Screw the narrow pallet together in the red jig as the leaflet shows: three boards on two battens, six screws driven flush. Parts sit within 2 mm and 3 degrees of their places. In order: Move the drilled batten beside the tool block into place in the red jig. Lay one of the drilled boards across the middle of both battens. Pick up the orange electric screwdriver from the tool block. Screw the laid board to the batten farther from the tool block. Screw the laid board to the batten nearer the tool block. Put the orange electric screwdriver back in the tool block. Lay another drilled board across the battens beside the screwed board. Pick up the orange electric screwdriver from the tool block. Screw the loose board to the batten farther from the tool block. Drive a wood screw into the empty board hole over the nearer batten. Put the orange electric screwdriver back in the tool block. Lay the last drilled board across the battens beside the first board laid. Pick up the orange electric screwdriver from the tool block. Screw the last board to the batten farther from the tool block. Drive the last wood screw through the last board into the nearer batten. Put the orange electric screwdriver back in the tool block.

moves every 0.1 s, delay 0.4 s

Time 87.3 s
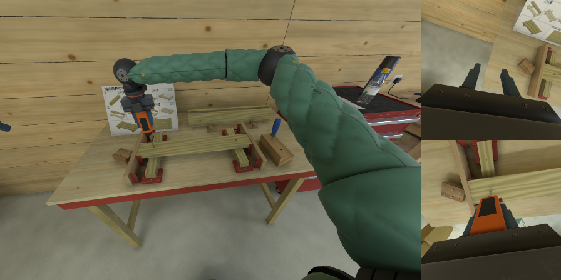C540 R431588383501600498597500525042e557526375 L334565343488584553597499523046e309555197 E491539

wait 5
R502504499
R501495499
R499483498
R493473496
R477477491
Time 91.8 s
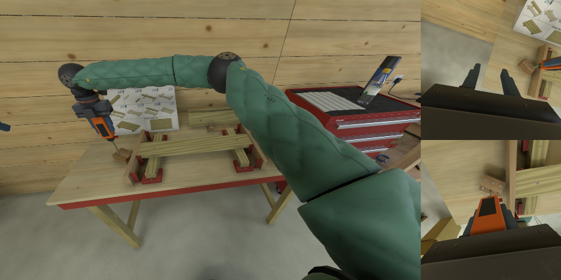C540 R390589375501600497597500523042e517529366 L335566342488584553597499523046e310555196 E491539

R554485509
R556486509e543494509
R555487508e542494507
R555488507
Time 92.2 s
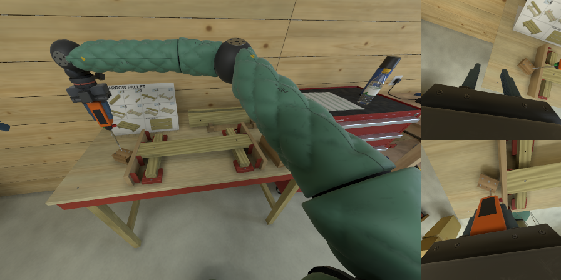C540 R398574376501600497597500523042e522521366 L335565342488584553597499523046e311555197 E491539

R554490506
R555492508
R556493509
R557495508
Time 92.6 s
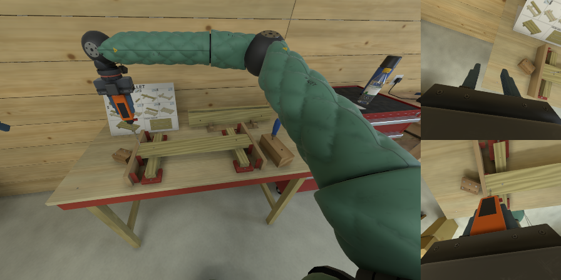C540 R420570379500600497597500523042e544517370 L335565342488584553597499523046e310555196 E491539

R557495508
R557496508
R557496508
R556497507e544504492
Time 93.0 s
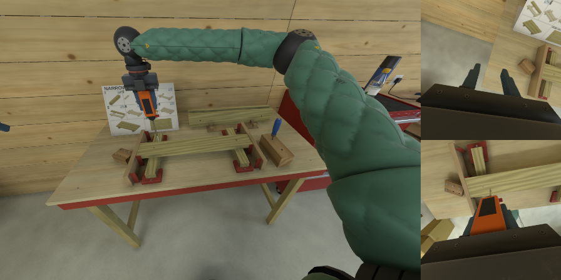C540 R443567383500600497597500523042e566516371 L334565342488584553597499523046e310555196 E491539

R556497508e544503490
R556497508
R557497508
R557497508
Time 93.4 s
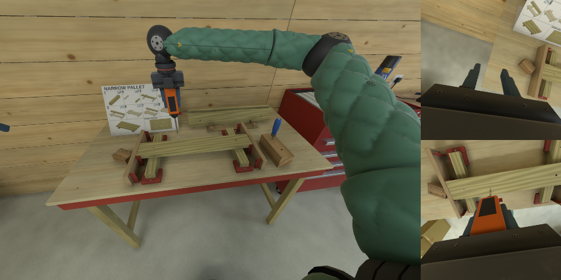C540 R466566386500600497597500523042e589518369 L334565342488584553597499523046e310555196 E491539

R556497508
R555497508500500499500e539507483
R556497508e538506481
R555497507e536508481
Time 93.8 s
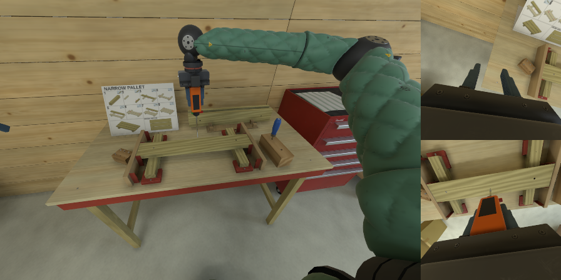C540 R490566390500600497597500523042e610519363 L334566342488584553597499523046e309555196 E491539

R553499507e534510481
R549501507e530510482
R542503506e524510485
R533503504e517508489
